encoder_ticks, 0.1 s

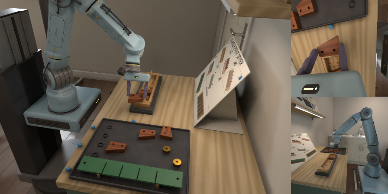R joints 29 15 32 123 -63 64 -76, 444 -103 98, 2 -47 -88, -100 -3 -1, 58. Torso joints 354. Base. Camera 654 -872 575, -16 84 -53, 98 20 2
2380,2215,2412,3447,1326,2775,1186,58,354,0,0,2048

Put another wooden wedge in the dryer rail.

2314,2238,2432,3429,1330,2828,1237,50,354,0,0,2048
